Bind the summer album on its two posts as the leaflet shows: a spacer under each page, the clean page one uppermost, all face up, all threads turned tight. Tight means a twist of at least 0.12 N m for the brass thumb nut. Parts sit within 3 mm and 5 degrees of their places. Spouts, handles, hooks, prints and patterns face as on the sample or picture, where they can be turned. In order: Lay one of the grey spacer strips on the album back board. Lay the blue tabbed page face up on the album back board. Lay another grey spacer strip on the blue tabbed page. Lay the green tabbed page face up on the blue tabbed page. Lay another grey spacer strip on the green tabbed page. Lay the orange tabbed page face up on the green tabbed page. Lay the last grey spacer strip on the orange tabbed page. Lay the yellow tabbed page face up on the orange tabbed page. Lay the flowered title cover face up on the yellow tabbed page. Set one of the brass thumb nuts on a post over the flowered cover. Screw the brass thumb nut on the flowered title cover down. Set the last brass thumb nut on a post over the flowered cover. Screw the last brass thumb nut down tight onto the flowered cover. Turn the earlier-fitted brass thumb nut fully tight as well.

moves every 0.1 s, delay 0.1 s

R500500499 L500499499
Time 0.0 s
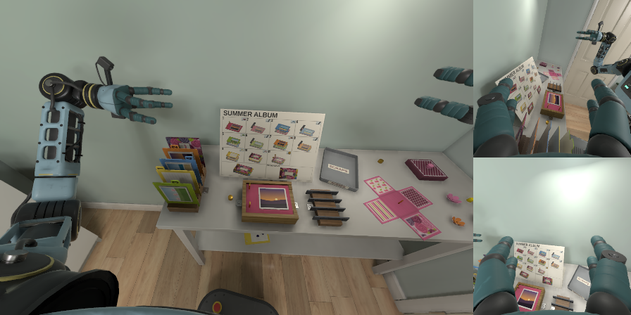C547 R585527307480516597598509519112t519434631i519566631m481566631r481434631e620585226 L453556350599515498502474403112t519566631i519434631m481434631r481566631e403590286 E513547

B500504500
B502515502
B503530504
B505543505
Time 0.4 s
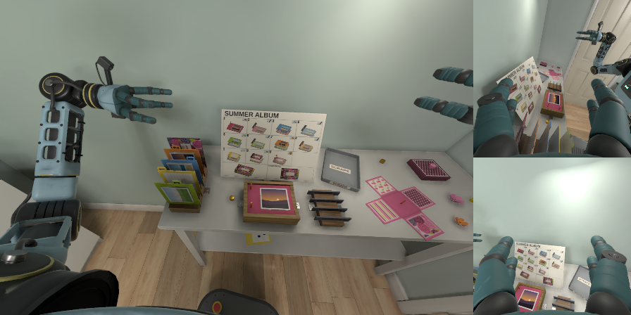C546 R585527307479516597598510519112t519434631i519566631m481566631r481434631e618585227 L453556350599515498502474403112t519566631i519434631m481434631r481566631e400590287 E513547

B505553506
B506558507
B506557507
R502499497 L502499497 B506552506
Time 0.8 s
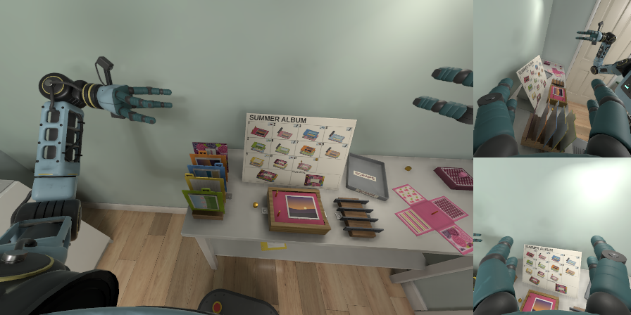C547 R585527307480516597598509519112t519434631i519566631m481566631r481434631e621585225 L453556350599514498502474403112t519566631i519434631m481434631r481566631e404590286 E513547

B505543505
B503531504
B501515502
hold
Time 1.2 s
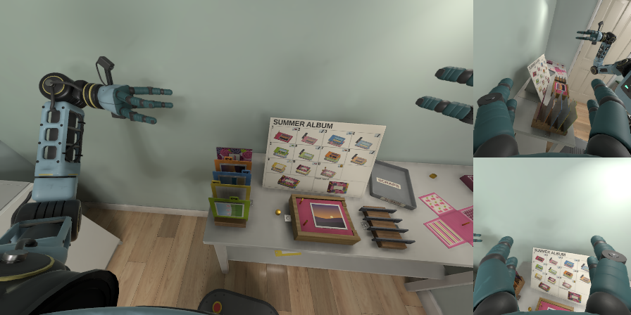C547 R586526306480516597598509519112t519434631i519566631m481566631r481434631e622585225 L454557349599514498502474403112t519566631i519434631m481434631r481566631e405590285 E513547

hold
hold
hold
hold
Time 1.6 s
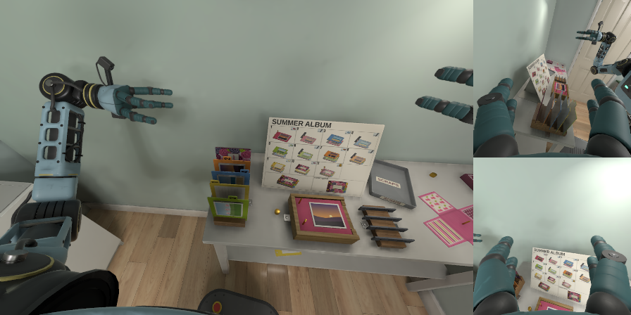C547 R585527307479516597598509519112t519434631i519566631m481566631r481434631e619585226 L453556349599515498502474403112t519566631i519434631m481434631r481566631e402590287 E513547

hold
hold
hold
hold
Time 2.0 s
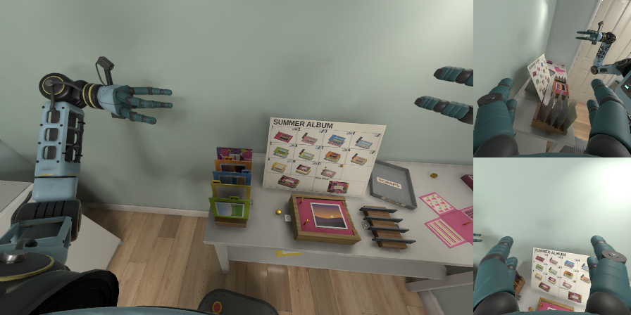C547 R585527307480516597598509519112t519434631i519566631m481566631r481434631e620585226 L453556349599515498502474403112t519566631i519434631m481434631r481566631e403590286 E513547

hold
hold
E496500
E476501
E445503
